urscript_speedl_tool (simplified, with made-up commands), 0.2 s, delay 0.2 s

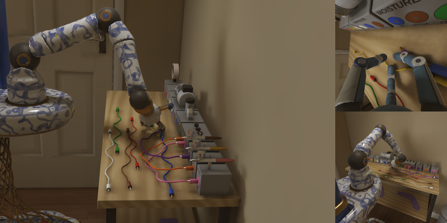R -8 632 1544, 26 64 72, -22 77 -60, 23, tips 0 -20 147, 17 5 146, -18 10 147. Base. Camera 660, 2 35 94, 100 -6 0

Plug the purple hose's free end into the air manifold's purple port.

speedl(in_tool([0.001, -0.004, -0.006, 0.00, 0.00, 0.00]), a=5)
rq_move(174)
set_thumb([0.000, 0.000, 0.000])
set_index([0.009, 0.006, -0.002])
set_middle([0.000, 0.000, 0.000])
set_base([0.000, 0.000, 0.00])
